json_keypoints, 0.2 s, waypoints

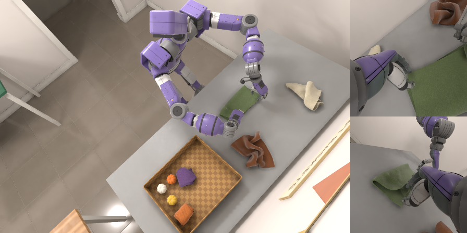R 571 -124 53, -5 23 -97, -19 95 23, 32, tips 15 23 124, 21 70 125, 4 71 125, -13 71 122. L 588 79 57, -20 2 -98, -98 7 20, 32, tips 15 -24 124, 21 -70 125, 4 -70 125, -13 -71 122. Base. Camera 818 -632 1311, -40 22 -89, 76 62 -19
{"right": {"points": [576.8, -151.5, 169.9, 576.1, -148.8, 47.1, 566.1, -99.2, 59.3], "thumb": [14.6, 23.2, 124.4], "index": [20.6, 69.9, 125.4], "middle": [4.0, 70.6, 125.0], "ring": [-12.8, 70.8, 121.9]}, "left": {"points": [612.1, 77.4, 174.5, 563.2, 81.3, 62.0, 613.6, 77.7, 51.8], "thumb": [14.6, -23.7, 124.1], "index": [21.0, -70.3, 125.0], "middle": [4.0, -70.3, 125.3], "ring": [-12.8, -70.9, 121.7]}, "base": [0.0, 0.0, 0.000]}

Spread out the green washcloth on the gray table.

{"right": {"points": [579.0, -149.8, 157.5, 577.0, -140.8, 35.0, 568.0, -91.5, 49.9], "thumb": [14.8, 23.2, 124.4], "index": [21.6, 69.9, 125.4], "middle": [4.3, 69.9, 124.6], "ring": [-12.7, 70.9, 121.8]}, "left": {"points": [614.6, 71.8, 162.4, 560.4, 76.6, 52.4, 610.4, 72.1, 39.7], "thumb": [14.7, -23.2, 124.2], "index": [21.0, -70.6, 124.9], "middle": [4.0, -70.6, 125.3], "ring": [-12.7, -71.2, 121.6]}, "base": [0.0, -0.1, 0.000]}
